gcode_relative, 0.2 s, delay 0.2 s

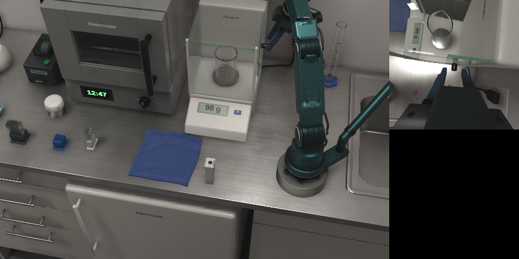R 344 -131 220, 33 20 -92, 72 -69 10, 36. Camera -591 707 1299, 55 -32 -77, -54 -84 -3

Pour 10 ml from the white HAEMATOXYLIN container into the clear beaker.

G91 G1 X-33.9 Y24.5 Z-0.5 A-0.4 B1.8 C7.9 S36.1
